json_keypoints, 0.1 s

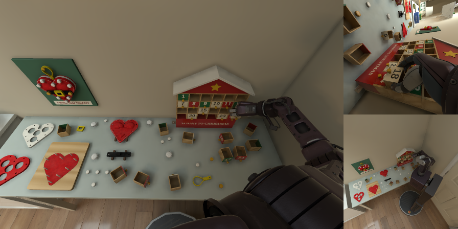R 398 -520 946, 53 -26 -81, 45 90 1, 41, tips 13 12 105, 20 66 105, 5 66 105, -9 36 47, -19 35 43. Base. Head -26 52. Camera 118 -37 1522, 56 -27 -78, -44 -90 0
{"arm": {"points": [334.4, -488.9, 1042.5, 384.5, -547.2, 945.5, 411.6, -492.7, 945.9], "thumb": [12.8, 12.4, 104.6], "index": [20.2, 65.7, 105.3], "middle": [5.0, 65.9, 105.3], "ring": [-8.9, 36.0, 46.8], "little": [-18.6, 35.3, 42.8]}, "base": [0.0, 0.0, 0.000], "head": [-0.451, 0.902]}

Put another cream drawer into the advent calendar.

{"arm": {"points": [339.0, -491.0, 1043.0, 392.5, -542.8, 946.1, 413.1, -501.4, 946.4], "thumb": [13.9, 30.8, 101.4], "index": [19.5, 56.0, 103.7], "middle": [5.5, 55.9, 103.1], "ring": [-8.6, 35.7, 46.9], "little": [-18.2, 35.3, 42.9]}, "base": [0.1, 0.1, 0.000], "head": [-0.449, 0.901]}
